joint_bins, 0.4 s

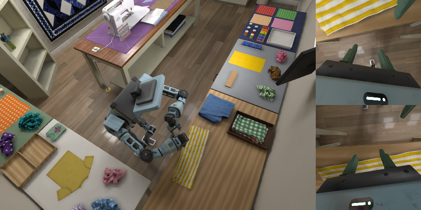R joints 113 18 -84 78 -88 98 -127, 542 -83 75, -17 -1 -98, -12 99 1, 63. L joints 102 20 -77 115 59 -103 61, 464 39 74, 31 0 -95, -43 -89 -14, 62. Torso joints 372. Base. Camera 767 -618 1576, -33 46 -82, 87 48 -8

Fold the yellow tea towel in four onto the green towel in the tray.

127 110 127 111 131 130 132 152 140 108 110 123 140 133 202 152 129 128 128 128
